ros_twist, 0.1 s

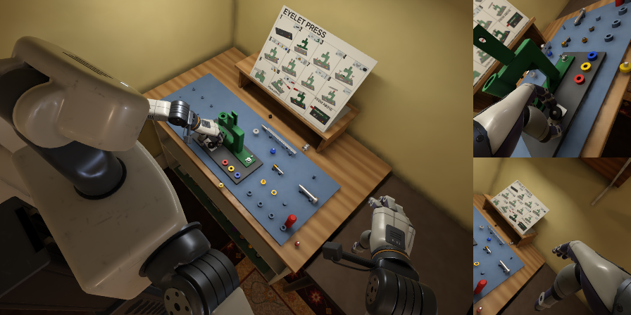R 419 -361 400, 32 12 -94, 88 32 35, 96, tips 15 -12 123, 21 106 124, 4 106 125, -13 107 122, -28 104 102. L 436 224 47, 0 0 -100, -86 51 0, 41, tips 15 -19 124, 24 -75 125, 7 -75 125, -10 -41 63, -22 -40 56. Base. Camera 71 -276 961, 38 35 -86, 74 -67 5

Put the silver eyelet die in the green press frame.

right_twist: {linear: {x: 0.000, y: 0.000, z: 0.000}, angular: {x: 0.00, y: 0.00, z: 0.00}}
right_gripper: {position: 0.096}
right_thumb: {thumb_x: 0.000, thumb_y: 0.000, thumb_z: 0.000}
right_index: {index_x: 0.000, index_y: 0.000, index_z: 0.000}
right_middle: {middle_x: 0.000, middle_y: 0.000, middle_z: 0.000}
right_ring: {ring_x: 0.000, ring_y: 0.000, ring_z: 0.000}
right_little: {little_x: 0.000, little_y: 0.000, little_z: 0.000}
left_twist: {linear: {x: -0.003, y: 0.006, z: 0.041}, angular: {x: 0.00, y: 0.00, z: 0.00}}
left_gripper: {position: 0.040}
left_thumb: {thumb_x: 0.000, thumb_y: 0.000, thumb_z: 0.000}
left_index: {index_x: 0.000, index_y: 0.000, index_z: 0.000}
left_middle: {middle_x: 0.000, middle_y: 0.000, middle_z: 0.000}
left_ring: {ring_x: 0.000, ring_y: 0.000, ring_z: 0.000}
left_little: {little_x: 0.000, little_y: 0.000, little_z: 0.000}
cmd_vel: {linear: {x: 0.000, y: 0.000}, angular: {z: 0.00}}
